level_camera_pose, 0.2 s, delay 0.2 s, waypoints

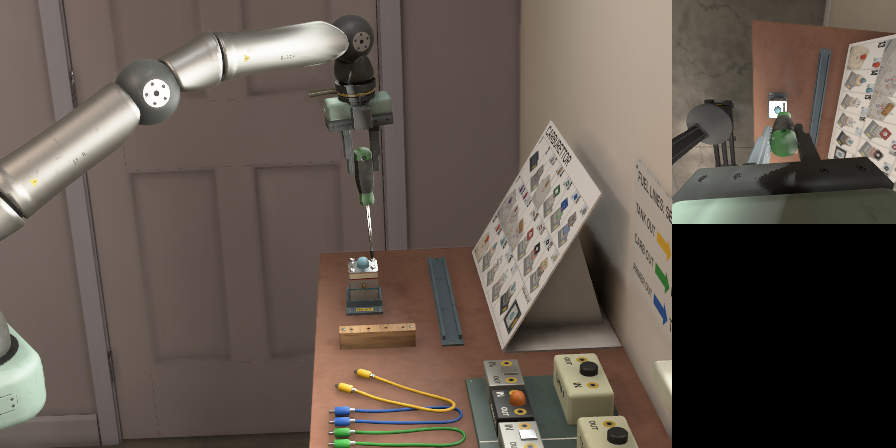R 17 591 1849, 5 100 3, 99 -5 14, 32. Base. Camera 845, -2 35 94, 100 5 0
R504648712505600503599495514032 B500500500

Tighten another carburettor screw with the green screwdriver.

R504647712504600503552495585026
